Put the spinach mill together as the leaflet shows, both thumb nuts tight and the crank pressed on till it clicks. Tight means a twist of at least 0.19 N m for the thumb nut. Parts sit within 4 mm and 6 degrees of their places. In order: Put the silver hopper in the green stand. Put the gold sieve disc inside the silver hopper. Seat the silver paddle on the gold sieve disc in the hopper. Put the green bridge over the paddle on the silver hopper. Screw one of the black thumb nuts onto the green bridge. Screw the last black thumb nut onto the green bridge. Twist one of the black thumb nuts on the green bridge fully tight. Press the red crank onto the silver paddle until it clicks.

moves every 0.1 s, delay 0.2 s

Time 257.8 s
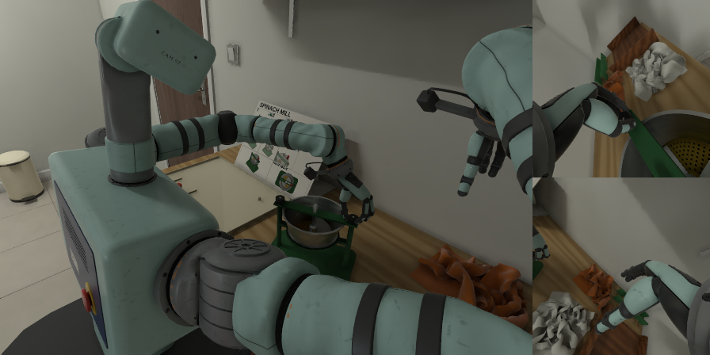C529 R580556351500600500576500565080t513490603i518589604m503589605e552548272 L553612400500600500416500555015t517475604i518448605m503446605e472573452

hold
Lt496487496i499509497m501506498
Lt497495499i499503499m500502499
Lt500501500i500499500m500499500
Lt499501500i500499500
Lt499502500i500498500m500498500
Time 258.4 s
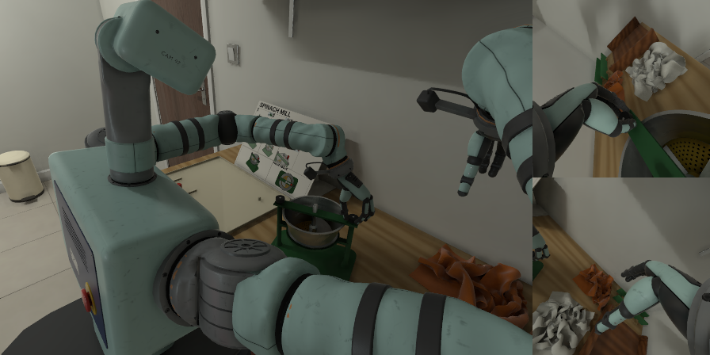C529 R580556351500600500576500565080t513490603i518589604m503589605e552548272 L553611400500600500416500555016t517475604i518448605m503446605e472573452

Lt498502500i500498500m500497500
Lt498506500i500494500m500494500
Lt496509500i499490500m500492501
Li499490500
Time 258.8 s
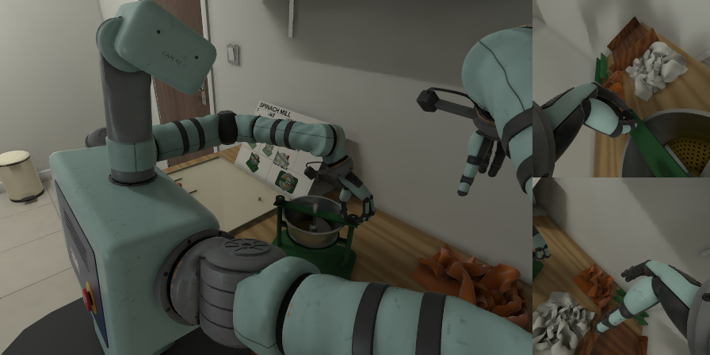C529 R580556352500600500576500565080t513490603i518589604m503589605e552548272 L553611401500600500417500555021t518478604i519445605m503444605e472573452

Lt497504500i499495500
hold
Li500501500
L498497500m501500500
